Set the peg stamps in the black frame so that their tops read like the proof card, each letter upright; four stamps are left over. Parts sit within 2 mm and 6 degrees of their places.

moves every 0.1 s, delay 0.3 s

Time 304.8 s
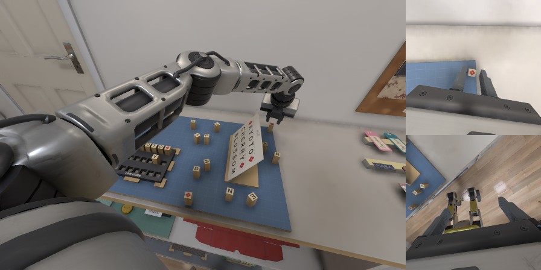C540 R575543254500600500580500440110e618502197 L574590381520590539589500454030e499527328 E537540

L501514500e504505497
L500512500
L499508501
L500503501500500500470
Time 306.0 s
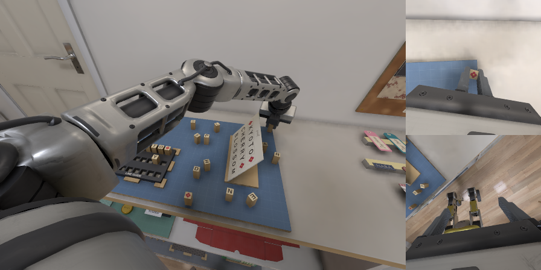C540 R575543254500600500580500440110e618502197 L574596381520590539589500454017e501531327 E537540

L486473499500504500500
L473476500500507500500e462475515
L460479499499511500500
L450484495499515500500
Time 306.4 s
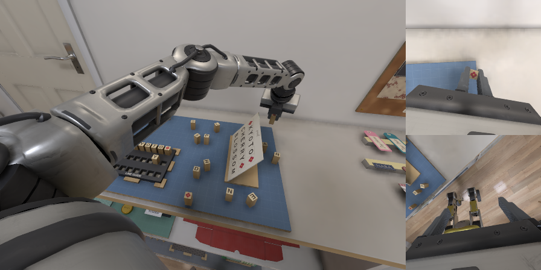C540 R575543254500600500580500440110e618502197 L572585381520590539588500453017e497525329 E537540

L445490490500518500500
L443494488500519500500
L442497486499519501500e431499498
L442499485499519501500e434503492
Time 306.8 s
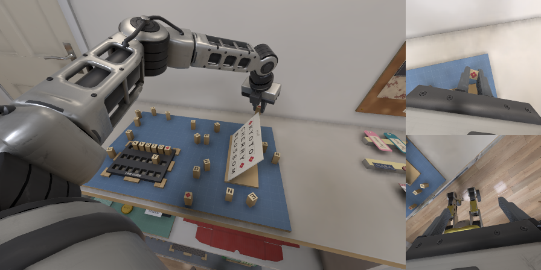C540 R575543254500600500580500440110e618502197 L553576380528590534578500437017e475515336 E537540

L442500485499519500500e435510487
L441502485500519500500e438515482
L441503485500519501500e442517477
L441504485499519501500e449518474
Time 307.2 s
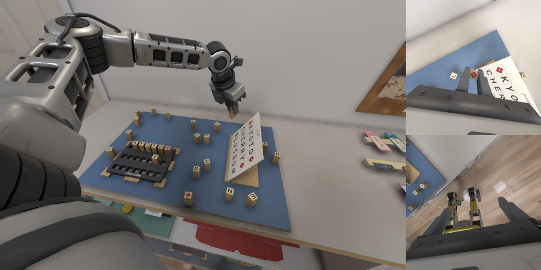C540 R575543254500600500580500440110e618502197 L528575374536590525557500418017e444515336 E537540

L441504486499520501500
L441506486500520501500
L440506487500519500500
L440506487500519500500
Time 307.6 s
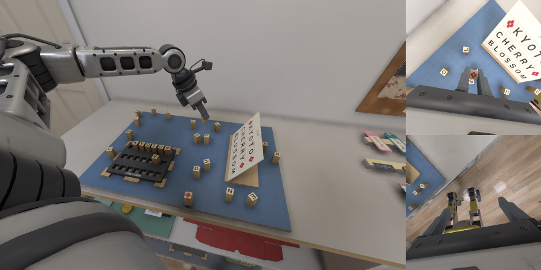C540 R575543254500600500580500440110e618502197 L502576367542590514531500405017e419522326 E537540

L440507488500519501500
L440508488499518501500
L439509488499516501500e483519470
L441510489500512501500e486517472
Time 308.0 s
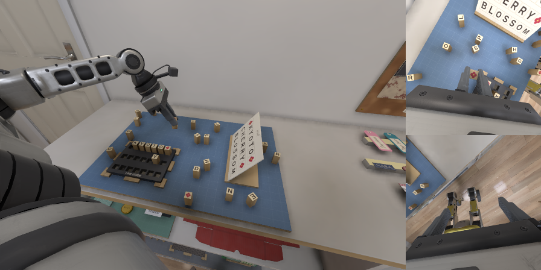C540 R575543254500600500580500440110e618502197 L476578361544590502502501400017e402532311 E537540

L445510490500508501500e489512475
L454511492499505501500e492510479
L467512495
L480516497
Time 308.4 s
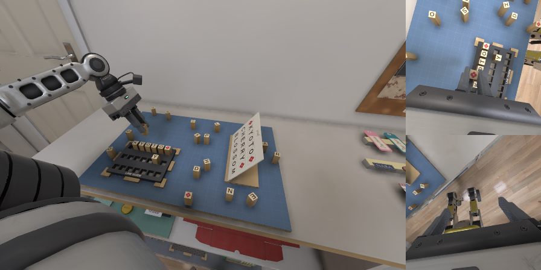C540 R575543253500600500580500440110e618502197 L451582355543590492481500402017e394539298 E537540

L491521499
L498519500
L500512500
L500505500
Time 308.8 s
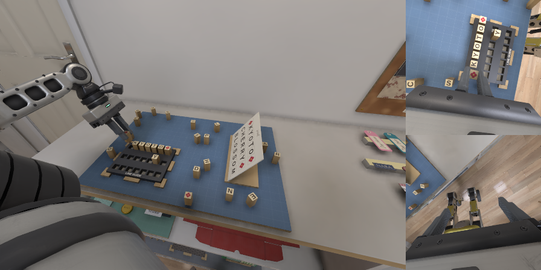C540 R575543254500600500580500440110e618502197 L439588353543590490478500402017e392543291 E537540

hold
L500501500
hold
L500500500
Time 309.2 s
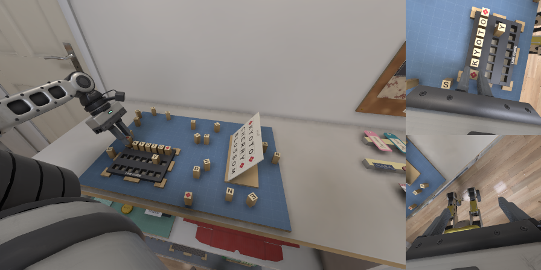C540 R575543254500600500580500440110e618502197 L438593353542590490478500402017e391543290 E537540

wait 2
L501501501
L501503501
L501505500
L500508500
L500510500
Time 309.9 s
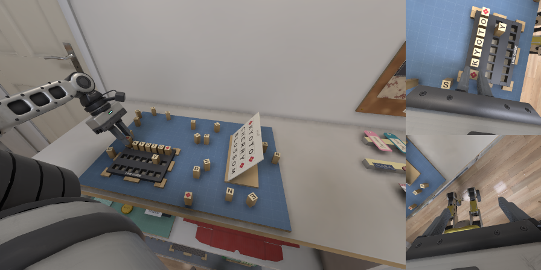C540 R575543254500600500580500440110e618502197 L439593353542590490479500402017e391543290 E537540

L499510500
L500506500501500500500
hold
hold
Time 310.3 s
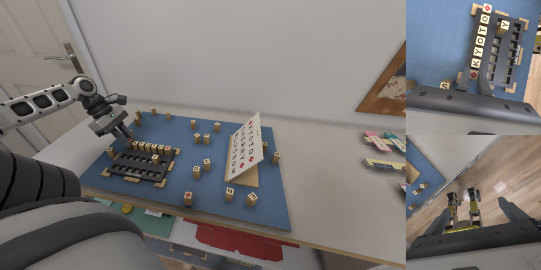C540 R575543254500600500580500440110e618502197 L439596353543590490479499402017e391542291 E537540

L499501500500500500513
hold
L500501500
hold
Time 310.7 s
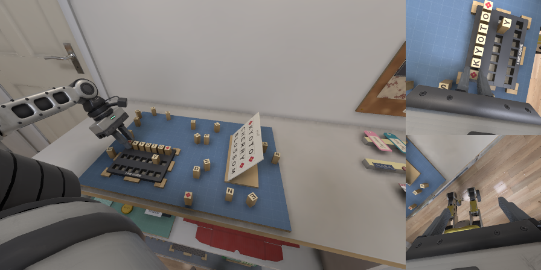C540 R575543254500600500580500440110e618502197 L439597353543590491478500402017e391543291 E537540

L501499500
L500494500
L500489500
L500483500
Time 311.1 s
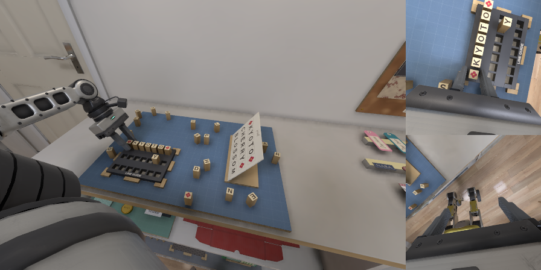C540 R575543254500600500580500440110e618502197 L439598353543590491479500402030e391543290 E537540

L501479500500499500500e500502499
L505482498500495502500e500504498
L512488496500490504500
L521494493500483506500
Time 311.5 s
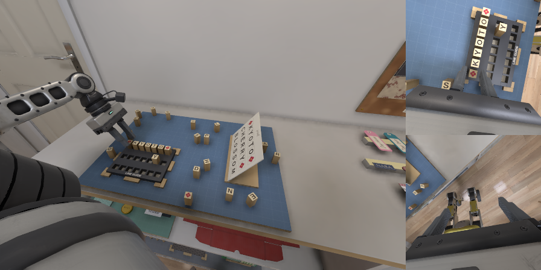C540 R575543254500600500580500440110e618502197 L439592353543590491479500402030e391542290 E537540

L528499489500477509500
L534501482499472511500
L538500477498468512500e503491512
L538500473496467512500e507489523
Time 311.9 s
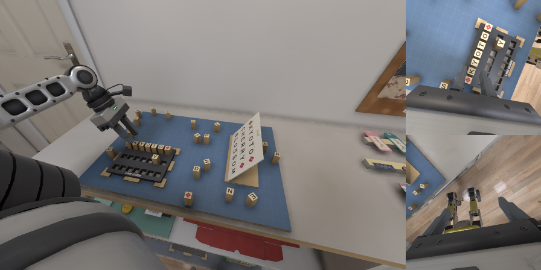C540 R575543254500600500580500440110e618502197 L446587351537593499499500400030e391543289 E537540

L537501470494467511500e514487534
L537501466493467510500
L538500462492466509500
L539500455490465508500
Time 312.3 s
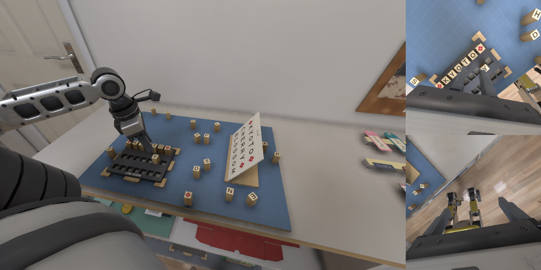C540 R575543254500600500580500440110e618502197 L462588340516598508544500410030e392539294 E537540

L540499450489465507500
L538499451488467506500
L534500455489471504500e545482532
L526503464491478502500e534489521
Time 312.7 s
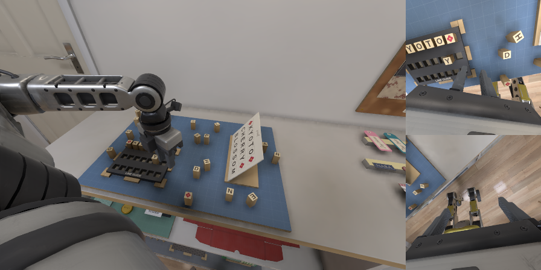C540 R575543254500600500580500440110e618502197 L479588322500600500582500443030e404530314 E537540

L517506476494485501500
L509508486496492500500
L504506495
hold
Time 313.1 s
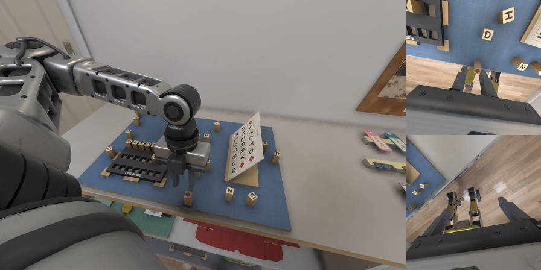C540 R575543254500600500580500440110e618502197 L492588305496599486597501477030e423523329 E537540

hold
L500501501
L500506501500499500500
L500511500
L500513500
